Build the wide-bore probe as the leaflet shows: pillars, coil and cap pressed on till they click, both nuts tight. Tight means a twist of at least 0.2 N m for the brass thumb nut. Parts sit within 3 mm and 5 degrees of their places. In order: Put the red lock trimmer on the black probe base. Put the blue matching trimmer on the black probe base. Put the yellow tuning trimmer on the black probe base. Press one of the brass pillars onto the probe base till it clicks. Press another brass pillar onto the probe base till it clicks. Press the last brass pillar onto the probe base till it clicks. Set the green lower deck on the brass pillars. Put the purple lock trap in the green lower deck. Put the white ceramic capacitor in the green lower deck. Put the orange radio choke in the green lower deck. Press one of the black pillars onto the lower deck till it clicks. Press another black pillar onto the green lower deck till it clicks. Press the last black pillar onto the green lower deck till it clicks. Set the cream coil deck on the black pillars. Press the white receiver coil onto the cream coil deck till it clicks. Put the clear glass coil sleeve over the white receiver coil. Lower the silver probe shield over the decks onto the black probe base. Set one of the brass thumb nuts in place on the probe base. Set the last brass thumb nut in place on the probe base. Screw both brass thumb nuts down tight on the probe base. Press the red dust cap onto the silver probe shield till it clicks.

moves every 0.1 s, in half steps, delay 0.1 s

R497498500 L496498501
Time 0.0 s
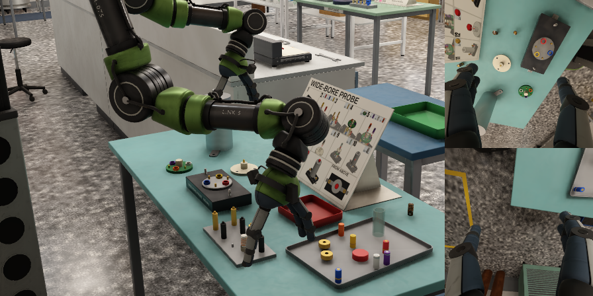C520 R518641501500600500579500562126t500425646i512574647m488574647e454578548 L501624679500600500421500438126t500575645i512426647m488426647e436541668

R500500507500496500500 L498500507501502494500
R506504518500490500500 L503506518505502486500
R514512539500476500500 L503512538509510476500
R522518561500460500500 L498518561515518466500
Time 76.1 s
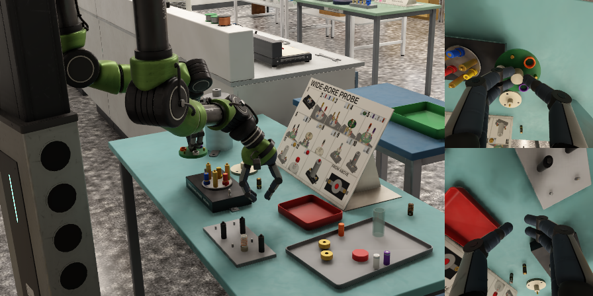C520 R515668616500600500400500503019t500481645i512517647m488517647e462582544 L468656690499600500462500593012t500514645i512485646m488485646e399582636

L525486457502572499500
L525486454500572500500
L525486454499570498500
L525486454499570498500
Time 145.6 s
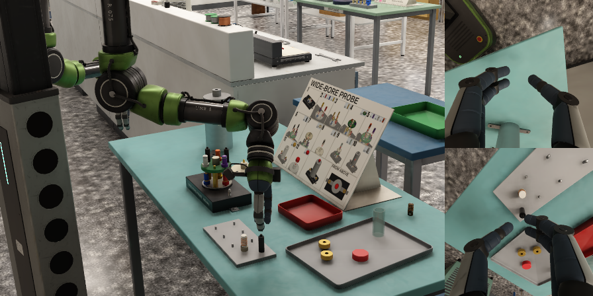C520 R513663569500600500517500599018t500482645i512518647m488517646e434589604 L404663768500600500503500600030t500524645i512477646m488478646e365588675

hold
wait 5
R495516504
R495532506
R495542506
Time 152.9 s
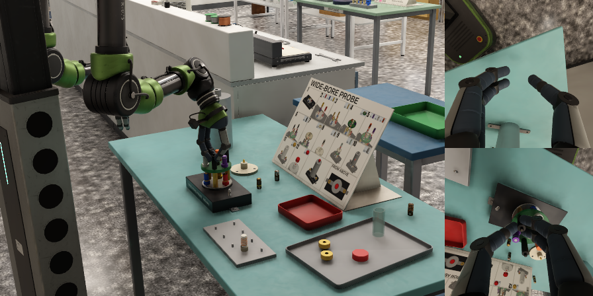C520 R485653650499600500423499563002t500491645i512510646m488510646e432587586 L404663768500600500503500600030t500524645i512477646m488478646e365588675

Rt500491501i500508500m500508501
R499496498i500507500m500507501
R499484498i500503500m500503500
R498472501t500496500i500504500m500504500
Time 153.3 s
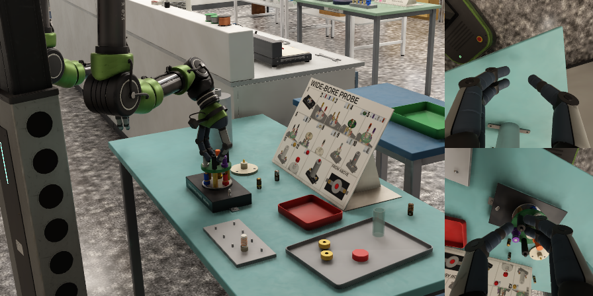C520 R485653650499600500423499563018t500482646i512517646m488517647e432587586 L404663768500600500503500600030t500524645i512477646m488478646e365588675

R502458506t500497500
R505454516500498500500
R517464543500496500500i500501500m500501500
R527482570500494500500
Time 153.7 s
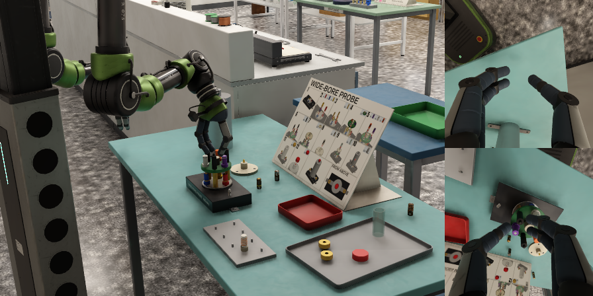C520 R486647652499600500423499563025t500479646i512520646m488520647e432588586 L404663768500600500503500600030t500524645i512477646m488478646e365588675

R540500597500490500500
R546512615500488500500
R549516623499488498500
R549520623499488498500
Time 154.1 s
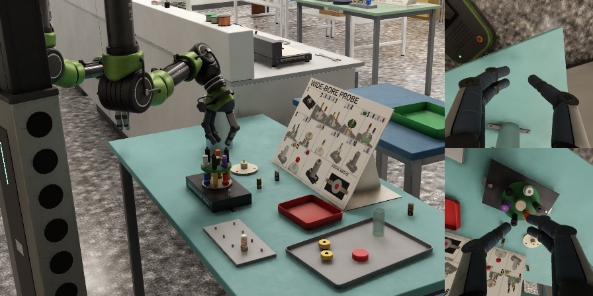C520 R492646666499600500420499559025t500478646i512520646m488521647e439589599 L404663768500600500503500600030t500524645i512477646m488478646e365588675

R547522614502488499500
R543526605502488499500
R536532593502488499500
R532538581502490499500
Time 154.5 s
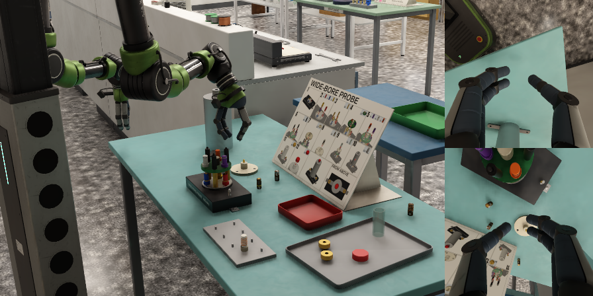C520 R500650686500600499416500554025t500478646i512520646m488521647e448588618 L404663768500600500503500600030t500524645i512477646m488478646e365588675

R527544567502492499500
R523550555502494499500
R517558543502494499500
R513562530502494499500
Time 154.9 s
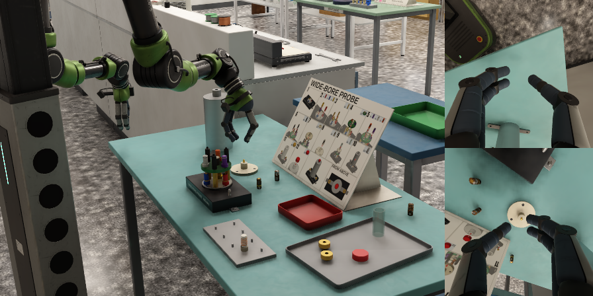C520 R505657699500600499413500549025t500478646i512520646m488521647e454584631 L404663768500600500503500600030t500524645i512477646m488478646e365588675

R507558517
R503546508
R500528500502498499500
R499512498
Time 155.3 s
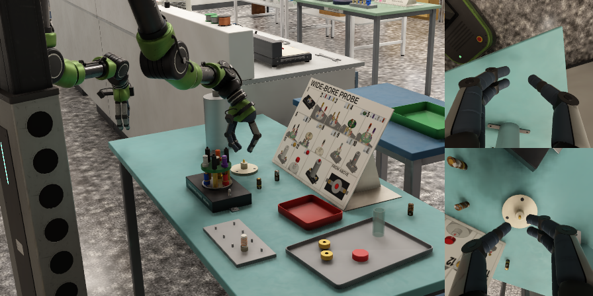C520 R506667704500600499412501547025t500478646i512520646m488521647e457580639 L404663768500600500503500600030t500524645i512477646m488478646e365588675

hold
hold
hold
hold
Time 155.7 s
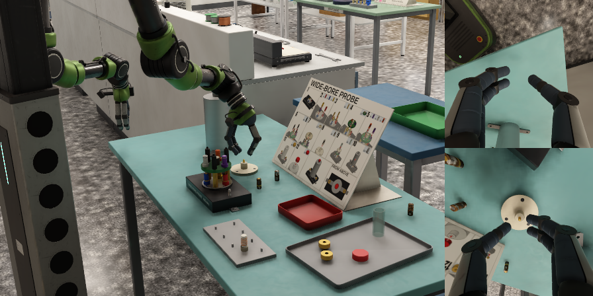C520 R506669704501600500411501546025t500478646i512520646m488521647e457580639 L404663768500600500503500600030t500524645i512477646m488478646e365588675

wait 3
R502512499501500502500
R502528499
R502540499
R499542498
R499536498
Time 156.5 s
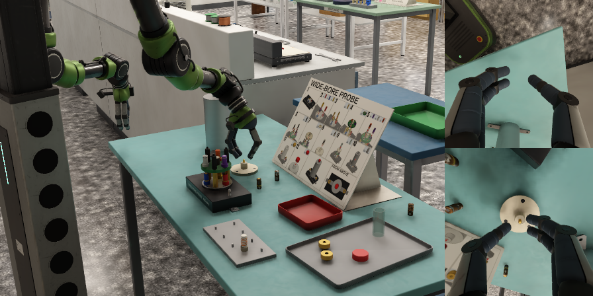C520 R507673704500600500411500546025t500478646i512520646m488521647e459579641 L404663768500600500503500600030t500524645i512477646m488478646e365588675

R499528498
R499518498
R500512497t500505500i500496500m500495500
R499506498i500495500
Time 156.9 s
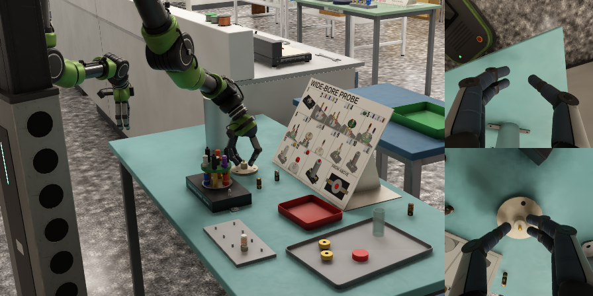C520 R507679704500600500411500546025t500478646i512520646m488521647e460577645 L404663768500600500503500600030t500524645i512477646m488478646e365588675

R500504497t500506500m500495500
Rt500506500i500495500m500495500
Rt500501500i500495500m500495500
Rt500501500i500499500m500499500
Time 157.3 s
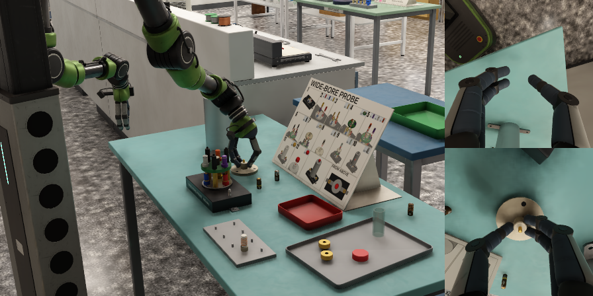C520 R507680704500600500411500546015t500484646i512516647m488515647e461576646 L404663768500600500503500600030t500524645i512477646m488478646e365588675

Rt500506497i500496498m500496498
Rt500512495i500493497m500493497
Rt500515494i500491496m500490496
hold
Ri500490496
Rt500512495
hold
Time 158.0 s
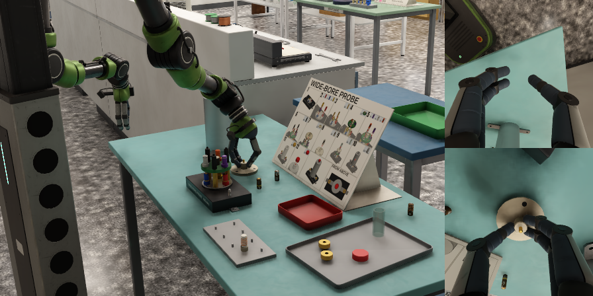C520 R507680704500600500411500546012t500486645i512515646m488514647e461576646 L404663768500600500503500600030t500524645i512477646m488478646e365588675

R498498497
hold
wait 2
R499484498
R499468498500498500500
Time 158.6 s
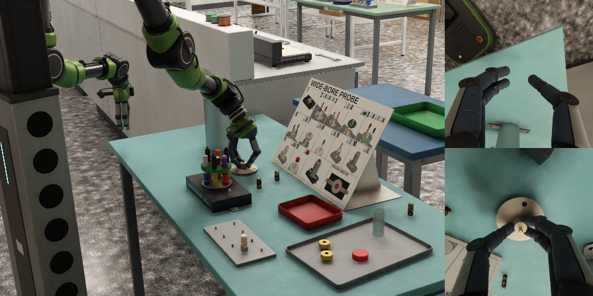C520 R507680704500600500411500546012t500486645i512515646m488514647e461576646 L404663768500600500503500600030t500524645i512477646m488478646e365588675

R499444496500492500500
R497426492500486500500
R494414485500482500500
R489412478500480500500
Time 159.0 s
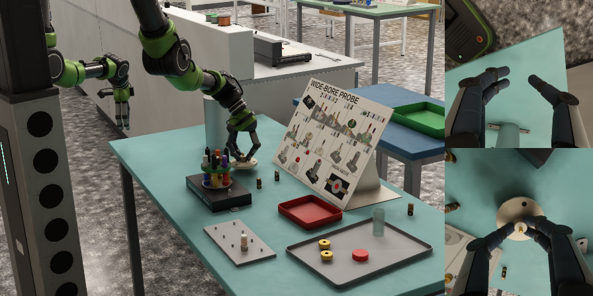C520 R506672703500600500410500543012t500486645i512515646m488514647e458580639 L404663768500600500503500600030t500524645i512477646m488478646e365588675

R486416471500478500500
R483422463500476500500
R481430457500476500500
R478438449500476500500
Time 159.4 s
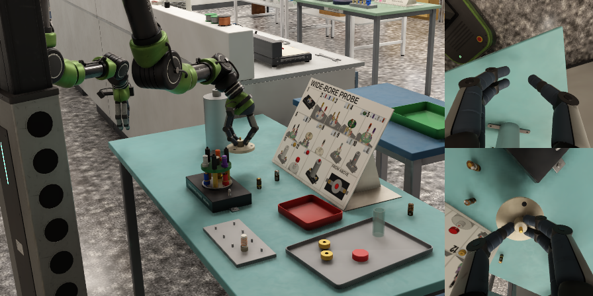C520 R504658699500600500405500531012t500486645i512515646m488514647e452585628 L404663768500600500503500600030t500524645i512477646m488478646e365588675

R473444440500476500500
R468448429500474500500
R460452415500470500500
R454456405500466500500
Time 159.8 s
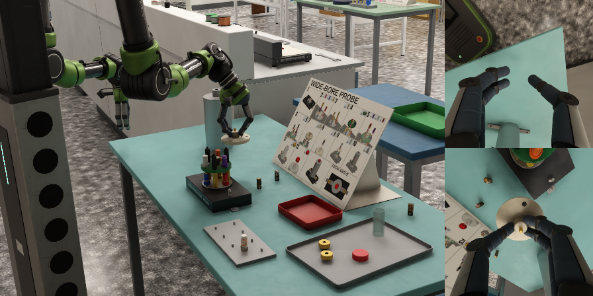C520 R500648690500600500401500517012t500486645i512515646m488514647e446588614 L404663768500600500503500600030t500524645i512477646m488478646e365588675

R449458394500464500500
R447462388500466500500
R449470391500470500500
R455484406498476501500
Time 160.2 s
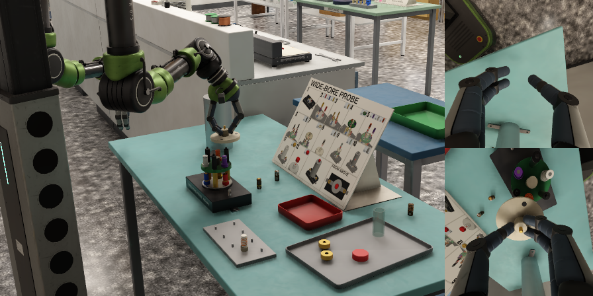C520 R492641673500600500400500497012t500486645i512515646m488514647e437589595 L404663768500600500503500600030t500524645i512477646m488478646e365588675

R468502434498484501500
R481516461500490500500
R491516484
R496510495500498500500
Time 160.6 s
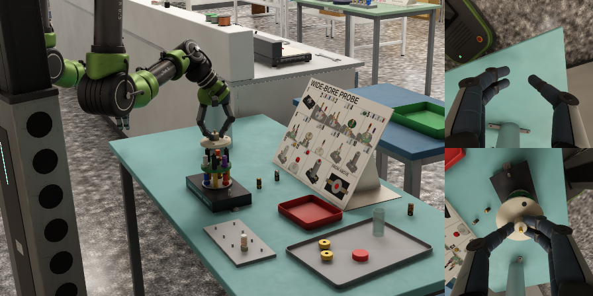C520 R487640660500600500401500485012t500486645i512515646m488514647e430586581 L404663768500600500503500600030t500524645i512477646m488478646e365588675

hold
hold
hold
hold
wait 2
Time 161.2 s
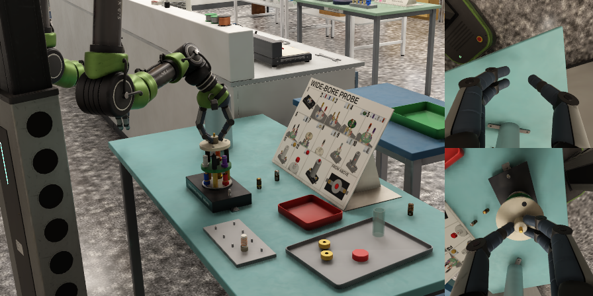C520 R486641659500600500401500485012t500486645i512515646m488514647e429586580 L404663768500600500503500600030t500524645i512477646m488478646e365588675

hold
Rt500511496m500489496
hold
hold
R500500500
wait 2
R499498498
hold
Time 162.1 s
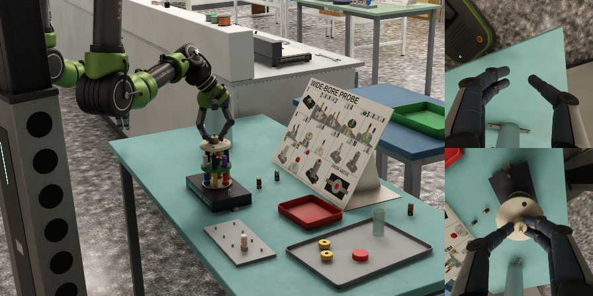C520 R486641660500600500401500485012t500486645i512515646m488514647e429586580 L404663768500600500503500600030t500524645i512477646m488478646e365588675

hold
R499500498501498502500
R499504498
R499508498501496502500
R499510498
R499512498
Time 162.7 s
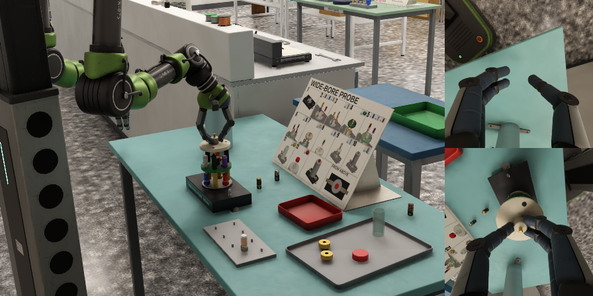C520 R486642660499600500401499483012t500486645i512515646m488514647e429586580 L404663768500600500503500600030t500524645i512477646m488478646e365588675

R499512498
R499512498
R499510498
R500508500
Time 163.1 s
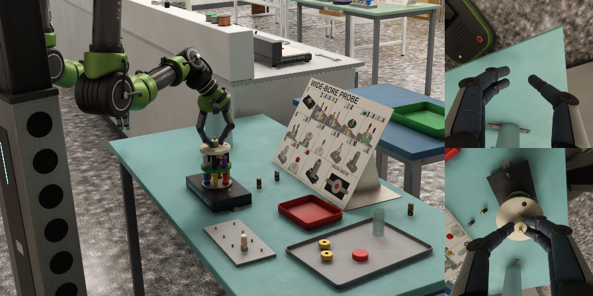C520 R486644660499600501402499483012t500486645i512515646m488514647e429586580 L404663768500600500503500600030t500524645i512477646m488478646e365588675

hold
hold
hold
R499498498t500506498i500495498m500495498
Rt500501500i500499500m500499500
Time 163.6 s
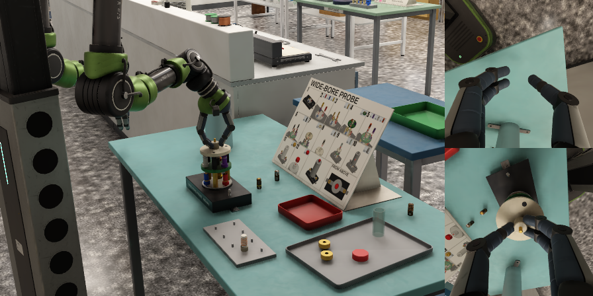C520 R486645660499600501402499483013t500485645i512516646m488515647e429586580 L404663768500600500503500600030t500524645i512477646m488478646e365588675

Rt500498500i500502500m500502500
R499498498t500497500i500503500m500503500
R499498498t500496500i500504500m500504500
R499496498t500496500i500504500m500504500
R499490498i500502500
R499480498t500498500
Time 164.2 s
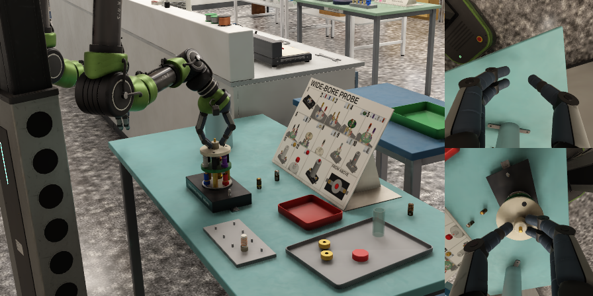C520 R486645660499600501402499483021t500481646i512520646m488518647e429586580 L404663768500600500503500600030t500524645i512477646m488478646e365588675

R499460498
R500438497500502500500t500499500
R506416491500508500500
R515406479498518501500t500503500i500497500m500497500
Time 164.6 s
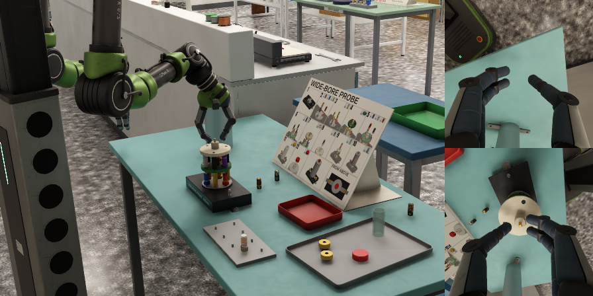C520 R486639660499600501401499483024t500479646i512520646m488520647e429586580 L404663768500600500503500600030t500524645i512477646m488478646e365588675

R525420459498534501500t500504499i500498500m500497499
R537442443498550501500t500503500i500497500m500498500
R545470429500562500500t500504499i500497499m500496499
R547490423499566498500t500499500i500501500m500500501
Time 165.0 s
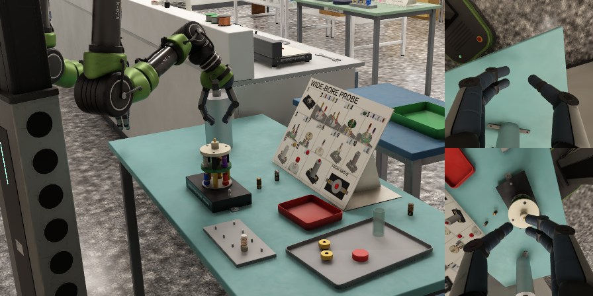C520 R490626654499600501400499499019t500482645i512518646m488518646e428586582 L404663768500600500503500600030t500524645i512477646m488478646e365588675

R547504418499568498500t500499500i500500501m500500501
R544514415497568500500m500501500
R543520413497570500500i500499500
R541522410497570500500
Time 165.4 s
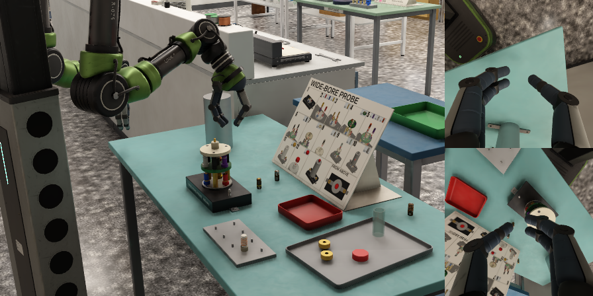C520 R498625641499600501407498538019t500482645i512518647m488517647e425586585 L404663768500600500503500600030t500524645i512477646m488478646e365588675

R537526405497570500500
R533528401497570500500
R526530394497568500500
R520530386497568500500
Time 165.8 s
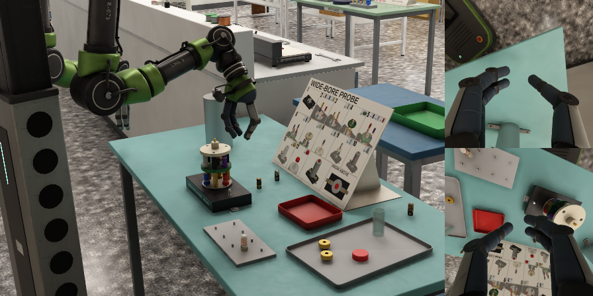C520 R505629626499600501430498572018t500482645i512517646m488517646e423587590 L404663768500600500503500600030t500524645i512477646m488478646e365588675

R512534379497568500500
R504536375497568500500
R495540372497566500500
R488544372497564500500
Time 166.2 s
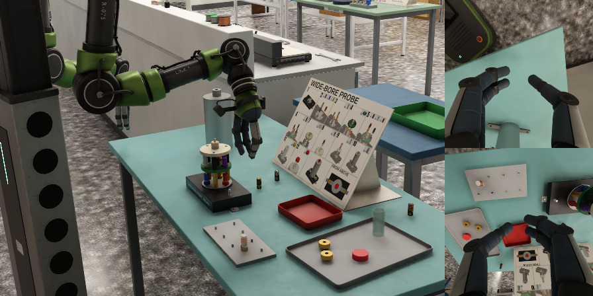C520 R508635606499600501464498593018t500482645i512517646m488517646e421587596 L404663768500600500503500600030t500524645i512477646m488478646e365588675

R480552375497558500500
R475560382497554500500
R471576394497546500500
R472588411497538500500
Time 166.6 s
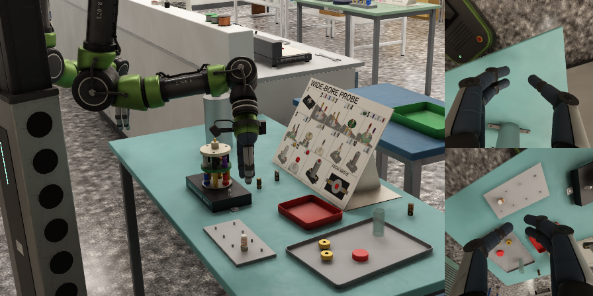C520 R506643585499600501498499600018t500482645i512517646m488517646e420587602 L404663768500600500503500600030t500524645i512477646m488478646e365588675

R479592438497526500500
R485586464
R493566483
R496544495
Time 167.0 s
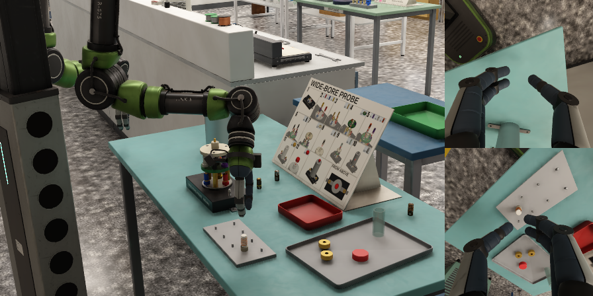C520 R503658573499600501516499599018t500482645i512517646m488517646e422587606 L404663768500600500503500600030t500524645i512477646m488478646e365588675

R499522498
hold
hold
hold
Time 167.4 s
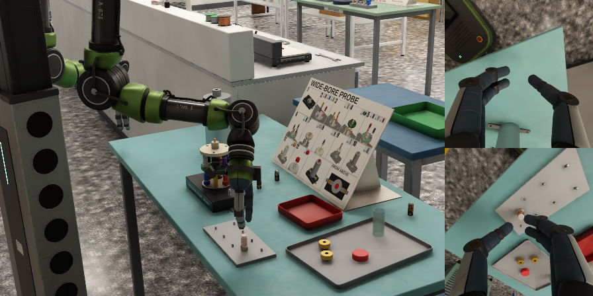C520 R502663572500600500516500599018t500482645i512517646m488517646e423588606 L404663768500600500503500600030t500524645i512477646m488478646e365588675

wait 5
R499512498
R500524500
R500534500
R500538500
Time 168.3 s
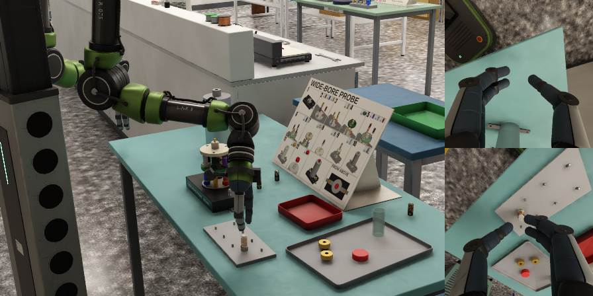C520 R502665572500600500516500599018t500482645i512517646m488517646e424588606 L404663768500600500503500600030t500524645i512477646m488478646e365588675

R499538498
R499536498
R499528498
R500520500t500503500i500496500m500496500
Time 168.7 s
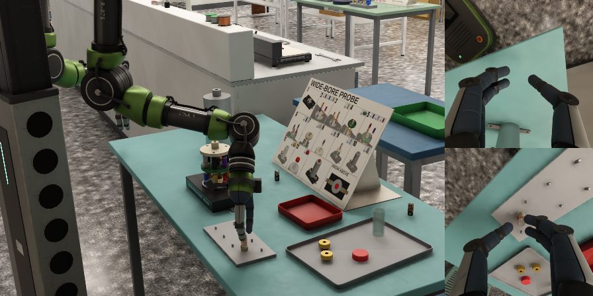C520 R503672572499600500516500599018t500482645i512517646m488517646e426588605 L404663768500600500503500600030t500524645i512477646m488478646e365588675

Rt500504500m500495500
R498506501i500496500
Rt500504500i500495500m500495500
Rt500504500m500495500
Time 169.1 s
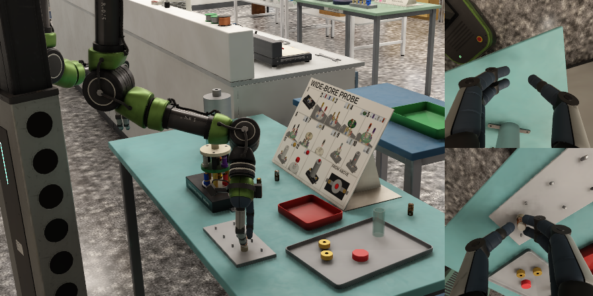C520 R503674572500600500516500599011t500485645i512513646m488513646e426588605 L404663768500600500503500600030t500524645i512477646m488478646e365588675

Rt500504500i500495500m500495500
Rt500499500i500495500m500495500
Rt500501500i500499500m500499500
Rt500505498i500497498m500497498
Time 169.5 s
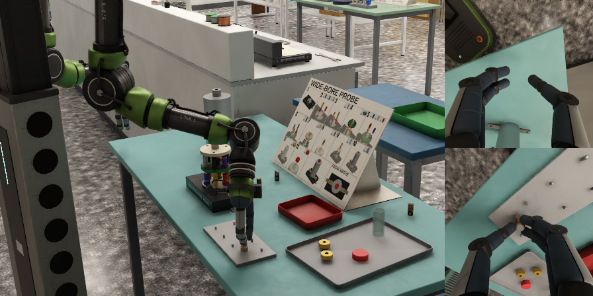C520 R503674572500600500516500599005t500487646i512510647m488510647e426588605 L404663768500600500503500600030t500524645i512477646m488478646e365588675

R499494498t500510496i500496497m500495497
R499482498t500512495i500493496m500492496
R500466507500496500500t500510496i500493497
R502448523500488500500
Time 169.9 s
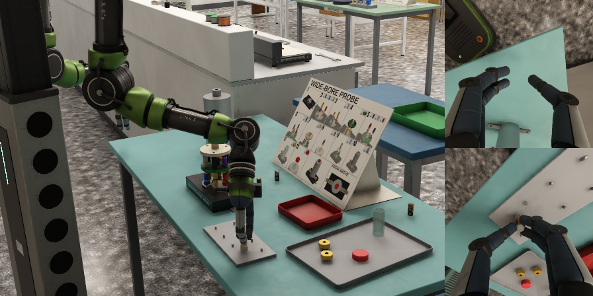C520 R503673572500600500516500599003t500489645i512509646m488509646e426588605 L404663768500600500503500600030t500524645i512477646m488478646e365588675

R506438548500476500500
R510434577500466500500
R514440596500458500500
R516446605502454499500
